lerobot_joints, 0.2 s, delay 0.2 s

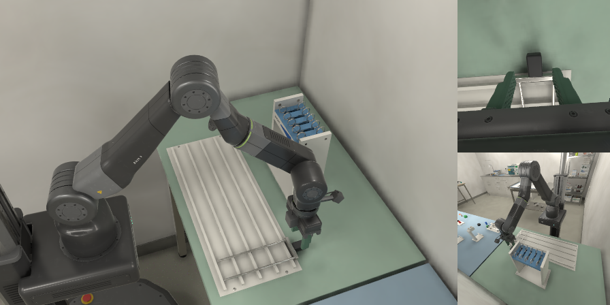R joints 9 53 75 0 52 -13, 613 -154 59, 0 0 -100, 8 -100 0, 50. Torso joints 518. Base. Camera 242 -815 1142, 18 68 -72, 96 -26 -1
{"j1.pos": 9.0, "j2.pos": 53.2, "j3.pos": 74.7, "j4.pos": 0.0, "j5.pos": 52.0, "j6.pos": -13.3, "grip.pos": 46, "t1.pos": 517.8, "forward.pos": 0.0, "left.pos": 0.0, "turn_left.pos": 0.0}

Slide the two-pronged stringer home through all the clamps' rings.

{"j1.pos": 9.2, "j2.pos": 56.5, "j3.pos": 75.1, "j4.pos": 0.0, "j5.pos": 48.3, "j6.pos": -13.2, "grip.pos": 41, "t1.pos": 517.9, "forward.pos": 0.0, "left.pos": -0.1, "turn_left.pos": 0.0}
